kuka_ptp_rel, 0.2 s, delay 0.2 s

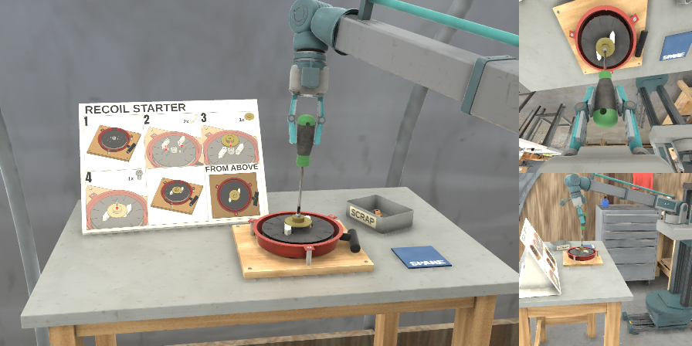R joints -27 102 265 264 12 -112 -140, 852 464 1103, -25 9 -96, -17 -98 -5, 32. Torso joints 624. Camera -147 705 1341, 95 -14 -29, -15 -99 1

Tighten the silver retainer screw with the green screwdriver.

PTP_REL {A1 0.75, A2 -0.16, A3 -1.0, A4 -1.0, A5 3.23, A6 1.75, A7 16.25}
GRIP(0.4)
